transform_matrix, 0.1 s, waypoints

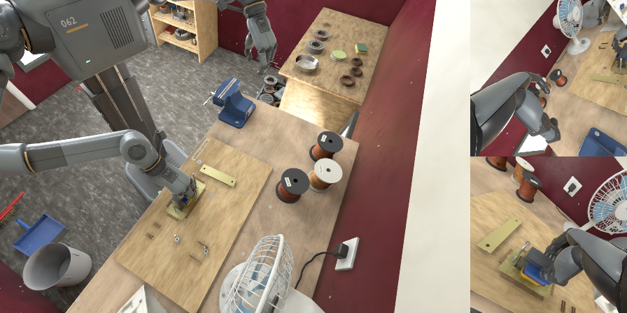R 549 -102 100, -1 -1 -100, 96 27 -1, 20, tips 17 27 123, 25 64 124, 6 64 124, -13 42 56. L 484 296 335, 0 0 -100, -97 26 0, 35, tips 17 -11 112, 27 -82 114, 6 -44 75, -13 -40 67. Camera 840 -206 790, -32 40 -86, 72 69 5
right matrix: -0.265 0.964 -0.006 0.549 0.964 0.265 -0.008 -0.102 -0.006 -0.008 -1.000 0.100; gripper: 0.020; thumb: 0.017 0.027 0.123; index: 0.025 0.064 0.124; middle: 0.006 0.064 0.124; ring: -0.013 0.042 0.056
left matrix: -0.258 -0.966 -0.004 0.484 -0.966 0.258 0.003 0.296 -0.001 0.004 -1.000 0.335; gripper: 0.035; thumb: 0.017 -0.011 0.112; index: 0.027 -0.082 0.114; middle: 0.006 -0.044 0.075; ring: -0.013 -0.040 0.067

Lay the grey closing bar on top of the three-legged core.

right matrix: -0.259 0.966 0.002 0.549 0.966 0.259 -0.005 -0.103 -0.005 0.001 -1.000 0.099; gripper: 0.005; thumb: 0.020 0.051 0.115; index: 0.024 0.051 0.120; middle: 0.006 0.051 0.119
left matrix: -0.249 -0.968 -0.002 0.483 -0.968 0.249 0.003 0.296 -0.002 0.003 -1.000 0.335; thumb: 0.017 -0.012 0.112; index: 0.027 -0.081 0.113
